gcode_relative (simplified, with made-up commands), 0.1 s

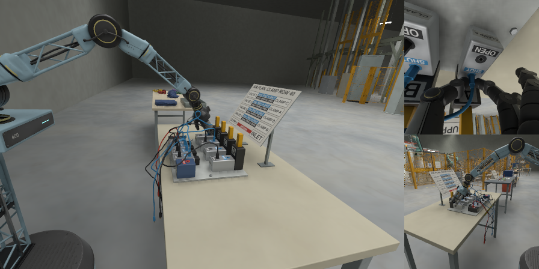R 1001 234 953, 48 22 -85, -29 95 8, 6, tips 0 -15 175, 30 99 174, 0 14 177, -30 103 174. Base. Camera 681 -839 1309, 24 92 -32, 97 -23 5

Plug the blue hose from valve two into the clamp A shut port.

G91 G1 X0.0 Y0.0 Z0.0 A0.0 B0.0 C0.0 S19.5
M100 (thumb) 0.0 -6.6 2.2
M100 (index) 0.0 4.9 -4.1
M100 (middle) 0.0 9.0 3.1
M100 (ring) 0.0 -0.8 1.3
